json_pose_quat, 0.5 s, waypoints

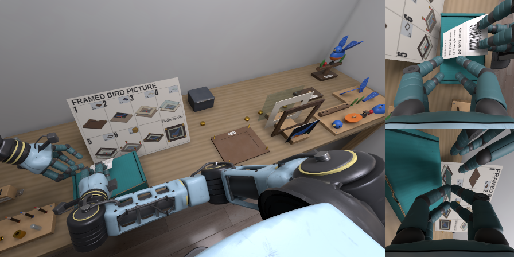R 487 60 166, 86 -10 -50, 50 -5 87, 0, tips 19 -4 131, 19 9 131, -19 8 131, -19 -6 130. L 560 117 165, -4 -50 -86, -99 11 -2, 22, tips 19 19 131, 19 -19 131, -19 -19 131, -19 19 131. Base. Head -34 49. Camera 119 -43 658, 54 -37 -75, -56 -83 0
{"right": {"position": [0.487, 0.060, 0.166], "rotation": [0.374, 0.646, 0.577, 0.331], "gripper": 0.000, "thumb": [0.019, -0.004, 0.131], "index": [0.019, 0.009, 0.131], "middle": [-0.019, 0.008, 0.131], "ring": [-0.019, -0.006, 0.130]}, "left": {"position": [0.560, 0.117, 0.165], "rotation": [0.187, 0.643, -0.721, 0.181], "gripper": 0.022, "thumb": [0.019, 0.019, 0.131], "index": [0.019, -0.019, 0.131], "middle": [-0.019, -0.019, 0.131], "ring": [-0.019, 0.019, 0.131]}, "base": [0.000, 0.000, 0.000], "head": [-0.600, 0.851]}

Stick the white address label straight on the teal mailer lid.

{"right": {"position": [0.472, 0.060, 0.120], "thumb": [0.019, -0.001, 0.129], "index": [0.019, 0.003, 0.128], "middle": [-0.019, 0.004, 0.129], "ring": [-0.019, -0.004, 0.129]}, "left": {"position": [0.555, 0.068, 0.145], "rotation": [0.188, 0.640, -0.723, 0.180], "thumb": [0.019, 0.019, 0.130], "ring": [-0.019, 0.019, 0.132]}}
